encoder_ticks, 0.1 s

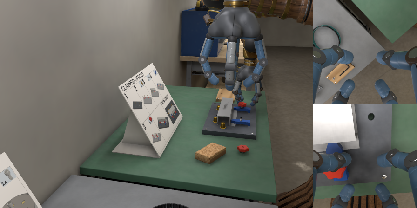R joints 36 89 -116 139 69 -75 -114, 396 -86 884, 0 0 -100, -76 -65 0, 65, tips 0 -44 180, 41 0 179, 0 41 179, -41 0 179. L joints 0 98 78 107 -101 -99 -18, 439 679 1184, 0 0 -100, 0 -100 0, 60, tips 0 40 179, 40 0 179, 0 -40 179, -39 0 179. Torso joints 343. Base. Camera 395 1501 1397, 27 -91 -33, -96 -28 -1
2459,3060,731,3633,2831,1199,754,65,0,-44,180,41,0,179,0,41,179,-41,0,179,2046,3165,2930,3262,896,916,1839,60,0,40,179,40,0,179,0,-40,179,-39,0,179,343,0,0,2048

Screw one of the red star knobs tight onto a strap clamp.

2446,3053,727,3659,2821,1187,786,59,0,-38,177,41,0,179,0,41,179,-42,0,179,2047,3166,2929,3261,895,916,1839,60,0,40,179,40,0,179,0,-40,179,-40,0,179,341,0,0,2048
